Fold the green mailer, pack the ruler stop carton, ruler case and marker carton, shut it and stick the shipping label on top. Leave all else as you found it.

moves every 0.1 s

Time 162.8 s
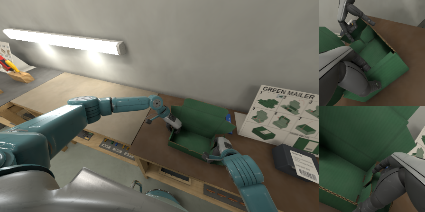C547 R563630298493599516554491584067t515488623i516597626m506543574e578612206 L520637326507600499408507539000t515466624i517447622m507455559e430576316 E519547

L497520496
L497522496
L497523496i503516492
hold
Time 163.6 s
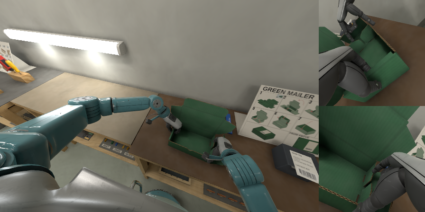C547 R563630298493599515554491584067t515488623i516598625m506543574e578612206 L520638326507600499408507539000t515466624i517448622m507455559e431576316 E519547

hold
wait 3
Lt503475490i502512494
L496523496t503478492i502510496
Lt502480493i501508497
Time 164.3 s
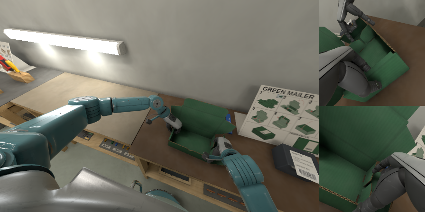C547 R563630298493599515554491584067t515488623i516598625m506543574e578612206 L520638326507600500408507539000t515467624i517448622m507455559e431576316 E519547

Lt502481493i501506497
Lt502482494i501506497
Lt502483495i501505498
Lt502484495
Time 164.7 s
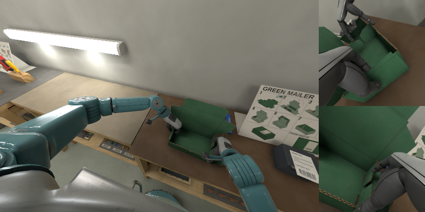C547 R563630298493599515554491584068t515487623i516598625m506543574e578612206 L520638326507600500408507539001t515467624i517448622m507455559e431576316 E519547

Li501504499
hold
Lt501484495
hold
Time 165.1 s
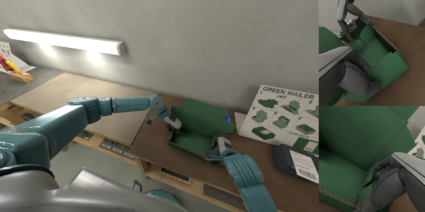C547 R563630298493599515554491584068t515487623i516598625m506543574e578612206 L520638326507600499408507539001t515467624i517448622m507455559e431576316 E519547

Lt501485495i500504498
hold
Rt500502501
L496523496t501486496i500502499
Rt501502501 L496524496t501487497i500501500
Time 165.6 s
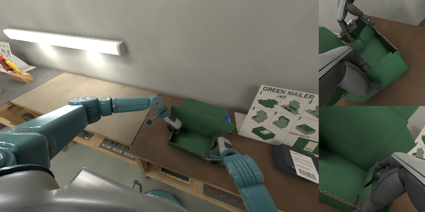C547 R563630298493599515554491584068t515487623i516598625m506543574e578612206 L520638326507600499408507539001t515467624i517448622m507455559e431576316 E519547

Lt501488497
Li500501500
L496524496t501488497i500500499
Lt501489497
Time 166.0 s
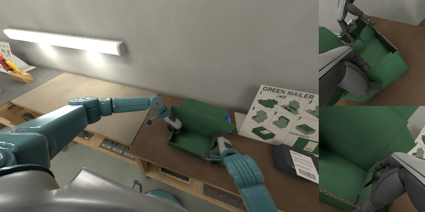C547 R563630298493599515554491584068t515488623i516598625m506543574e578612206 L520638326508600499408507539002t515468624i517447622m507455558e431576316 E519547

hold
Li500500501
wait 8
Rt500502501
hold
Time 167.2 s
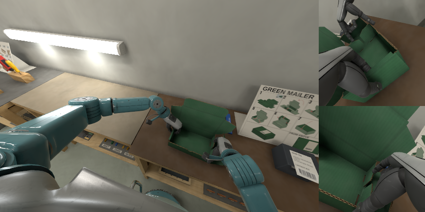C547 R563630298493599515554491584068t515487623i515597625m506543574e578612206 L520638326508600500408507539003t515468624i517446623m507455558e431576316 E519547

hold
hold
Ri500492502
Rt500503501
hold
hold
Ri500493501
Rt501502501i500494501
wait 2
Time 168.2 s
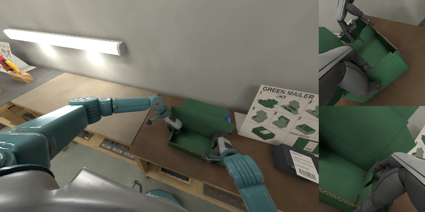C547 R563630298493599515554491584068t515488623i515598626m506543574e578612206 L520638326508600500408507539003t515468624i517446623m507455558e431576316 E519547

Ri500494501
Ri500495501
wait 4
Rt501501500
Ri500495501
hold
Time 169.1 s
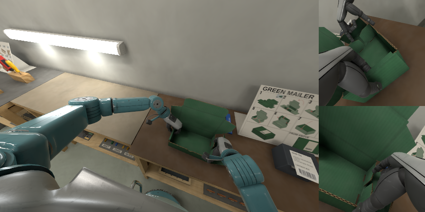C547 R563631298493599515554491584067t515489623i515598626m506543574e578612206 L520638326508600500408507539003t515468624i517446623m507455558e431576316 E519547

Rt501500500
hold
Ri500496501
hold
Rt499499500
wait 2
Ri500496500
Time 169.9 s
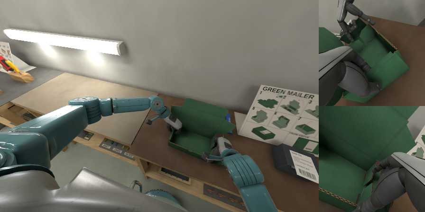C547 R563631298493599515554491584068t515488623i515599626m506543574e578612206 L520638326508600500408507539003t515468624i517446623m507455558e431576316 E519547

hold
Ri500497500
Ri500496501
R501504502500500500500i500495501 L495519497
R501502503503500499500i500494502 L495514497
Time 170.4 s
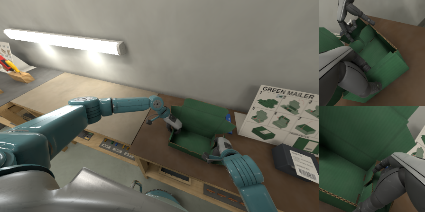C547 R563631298493598516554490584068t515488623i516599625m506543574e578612206 L520638326507600500408507539003t515468624i517446623m507455558e431576316 E519547

Ri500494501 L495510497
Ri500495501 L495506497
L496505497i500501499
Lt501489498i500504499
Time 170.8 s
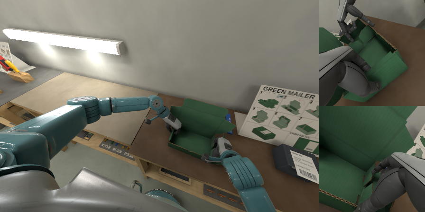C547 R563631298494598518554488583067t515487623i516594626m506543574e577612204 L519637325506600498408507539002t515466624i517445624m507454560e430576315 E519547

Rt500502501i500501500
Rt501502501
Ri500503500
hold
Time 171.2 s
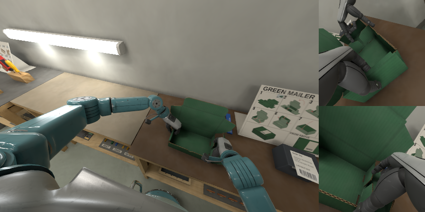C547 R563631298494598518554488584067t515487623i515595626m506543574e578612204 L519637325507600498408507539001t515466625i516445624m507454561e429576315 E519547

Rt501502501
Ri501501500
Ri501501499
Ri501502499
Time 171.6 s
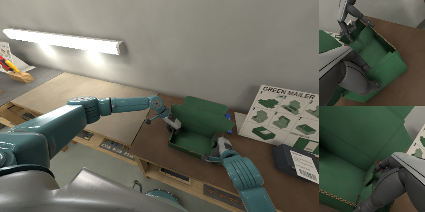C547 R563631298494598518554488583068t515488623i516597626m506543574e578612204 L519637325507600498408507539001t515466625i516445624m507454561e429576315 E519547

Ri500502499
hold
hold
Ri500499500
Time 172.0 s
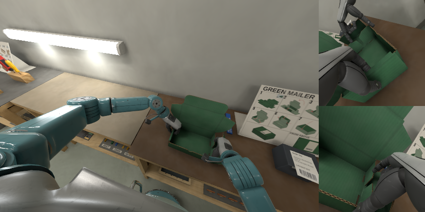C547 R563630298494598518554488583068t515488623i516599625m506543574e578612204 L519637325507600498408507539001t515466625i516445624m507454561e429576315 E519547

hold
Ri500497501
Ri499496501
R500502501499500500500
Ri499495501
hold
